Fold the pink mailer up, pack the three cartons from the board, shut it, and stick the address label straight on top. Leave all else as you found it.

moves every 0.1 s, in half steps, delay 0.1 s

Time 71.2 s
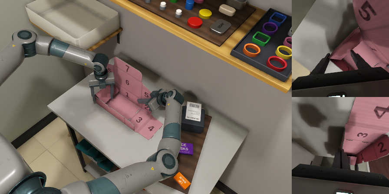C551 R507771461441567545439498421002e527722347 L457774465497600499597503523084e376689473

L505500509
hold
hold
hold
R495508495500492500500 L498510500500502498500
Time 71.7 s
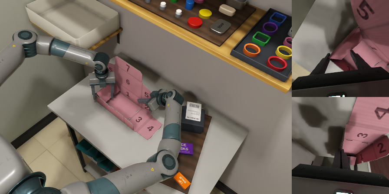C551 R507771461442567546437499422003e528722347 L457774466496600499598504518084e376689473

R495508495500490500500 L494520501500502498489
L488526500
L484526500500502500481
L480520499502504500500
L482520498500506500481
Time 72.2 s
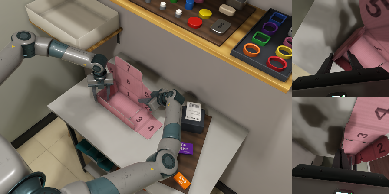C551 R508771461441567546438500421003e527722347 L455777466497600499598503518057e374691474

L478512497500506500500
L482510496500506500490
L482504496500504500461
L486504498
hold
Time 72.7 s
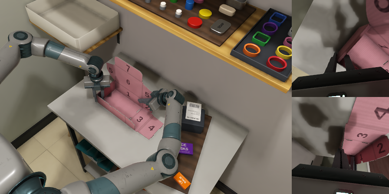C551 R508771461441567546439500421003e527722347 L451779465499600499599501513025e370692475

hold
hold
hold
hold
hold
